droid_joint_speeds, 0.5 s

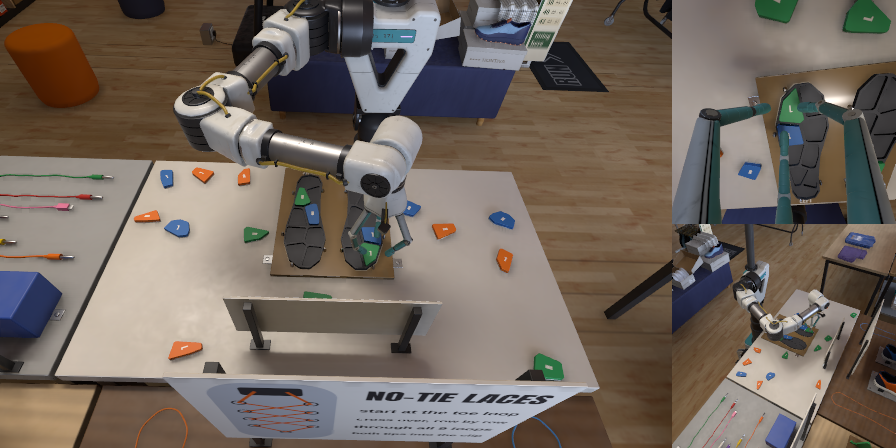R joints 90 32 -83 98 -92 95 14, 499 -41 47, -2 1 -100, -61 -79 0, 48, tips 0 -30 199, 27 15 200, -27 16 199. Torso joints 292. Base. Camera 992 -161 733, -63 3 -78, 1 100 3

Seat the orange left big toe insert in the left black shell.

[0.02, -0.61, -0.02, -0.40, -0.06, 0.00, 0.35, 0.72, 0.000, 0.000, 0.000, 0.000, 0.000, 0.000, 0.000, 0.000, 0.000, 0.000, 0.000, 0.000, 0.000]
